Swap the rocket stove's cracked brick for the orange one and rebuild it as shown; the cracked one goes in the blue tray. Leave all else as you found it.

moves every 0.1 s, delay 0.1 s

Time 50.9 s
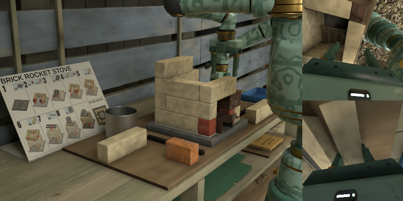C515 R583614681500600500562500578049e643523663 L567567592500600500578500438076e520499539

hold
R500503500 L496506494
R501509500 L492514489
R500512499 L489523486
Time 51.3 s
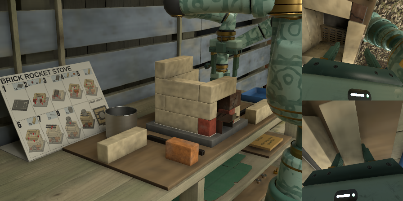C515 R583614681500600500562500578049e642523663 L567568591500600500578500438076e519500538

R499512499500500501500 L488528486
R500510500 L492527489
R501506500 L497522494
R500502499 L499512498
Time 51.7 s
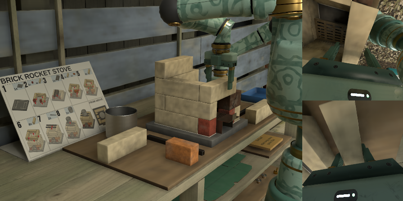C515 R583620681500600500563500578049e641527661 L562579586500600500578500437076e517506532

hold
hold
R501503499499500501527 L500499500500500500460
L500500500500500500460
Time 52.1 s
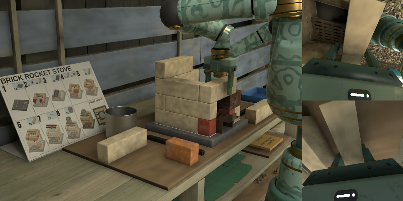C515 R583621681500600501563499578049e640527660 L561582585500600500578500437076e517508532

L500500500500500500460
R500499500500500500500 L501500499500500500490
R500497500 L501498499500500500490
R500487500 L501492496500500500490
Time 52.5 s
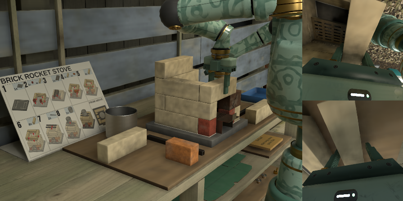C515 R583621681500600500562500578076e640528660 L561582585500600500578500438049e517508532

R501475499 L500484493
R501466497500497500500 L500475486
R501464494500494500500 L498468477
R500469485500489500500 L493468470
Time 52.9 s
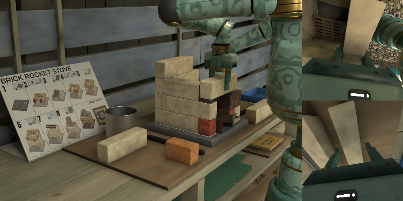C515 R583612680500600500561500579076e644522664 L561576582500600500578500437049e515504529

R500475477500484500500 L487472466
R499479472500482499500 L479477465
R499481470500481499500 L472482467
R498481468499481500500 L467486469
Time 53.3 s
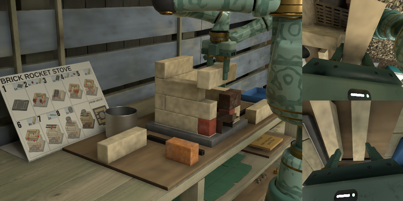C515 R582600672500600501543499590076e647514667 L555565568500600501578500437049e510496514

R498482468499482500500 L465488471
R499483468500482499500 L464491473
R499482468500481500500 L462494474
R499483468499481500500 L461498475
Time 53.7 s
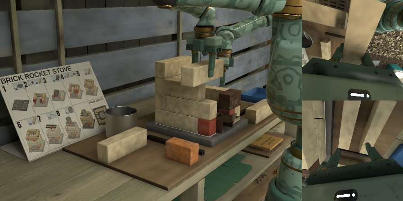C515 R581593658500600501516499599076e646510667 L540560556500600500578500437049e508491492

R499484467499482500500 L462502477
R499484467500482500500 L465512481
R499485467500481499500 L469522485
R499486466500481499500 L472529489
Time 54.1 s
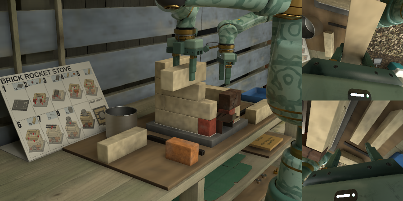C515 R579585644499600501487499599076e643506667 L524562546501600500578500437049e511492477

R498488466499482500500 L473534490
R498491465499482500500 L474536491
R497493465500482500500 L475537491
R497495464500482500500 L475537491
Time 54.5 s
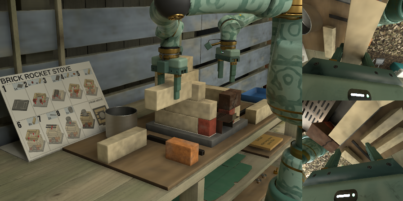C515 R578580629500600500460500592076e636503665 L512577542501600500578499437049e512498474

R497497464499481500500 L476537492
R497500464499481500500 L477537492
R497503465500482500500 L477538491
R498506471500485500500 L481538489
